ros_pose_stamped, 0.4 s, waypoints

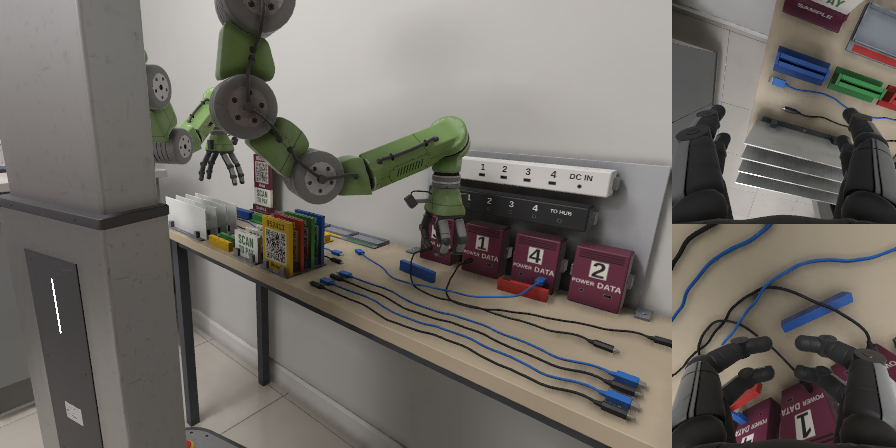R 393 -462 71, 1 -2 -100, 76 65 0, 22, tips 18 -19 131, 18 19 131, -18 18 131, -18 -19 131. L 559 341 143, 2 1 -100, 1 -100 -1, 126, tips 18 74 147, 18 -74 147, -18 -74 147, -18 74 147. Base. Camera -489 -654 367, 86 45 -26, 47 -88 2
right_pose: {position: {x: 0.3934, y: -0.4615, z: 0.0708}, orientation: {x: 0.419, y: 0.908, z: -0.007, w: 0.010}}
right_gripper: {position: 0.0216}
right_thumb: {thumb_x: 0.0183, thumb_y: -0.0187, thumb_z: 0.1309}
right_index: {index_x: 0.0184, index_y: 0.0189, index_z: 0.1309}
right_middle: {middle_x: -0.0184, middle_y: 0.0185, middle_z: 0.1309}
right_ring: {ring_x: -0.0184, ring_y: -0.0186, ring_z: 0.1306}
left_pose: {position: {x: 0.5594, y: 0.3413, z: 0.1432}, orientation: {x: -1.000, y: -0.006, z: -0.011, w: 0.006}}
left_gripper: {position: 0.1261}
left_thumb: {thumb_x: 0.0184, thumb_y: 0.0740, thumb_z: 0.1466}
left_index: {index_x: 0.0184, index_y: -0.0741, index_z: 0.1465}
left_middle: {middle_x: -0.0184, middle_y: -0.0741, middle_z: 0.1465}
left_ring: {ring_x: -0.0184, ring_y: 0.0741, ring_z: 0.1465}
base: {forward: 0.0000, left: 0.0000, turn_left: 0.000}

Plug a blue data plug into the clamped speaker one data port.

right_pose: {position: {x: 0.4224, y: -0.3085, z: 0.0688}, orientation: {x: 0.616, y: 0.787, z: -0.003, w: 0.007}}
right_gripper: {position: 0.0217}
right_thumb: {thumb_x: 0.0183, thumb_y: -0.0186, thumb_z: 0.1309}
right_index: {index_x: 0.0184, index_y: 0.0194, index_z: 0.1312}
right_middle: {middle_x: -0.0184, middle_y: 0.0191, middle_z: 0.1311}
right_ring: {ring_x: -0.0184, ring_y: -0.0185, ring_z: 0.1306}
left_pose: {position: {x: 0.5594, y: 0.3415, z: 0.1430}, orientation: {x: -1.000, y: -0.006, z: -0.011, w: 0.005}}
base: {forward: 0.0002, left: 0.0000, turn_left: 0.000}
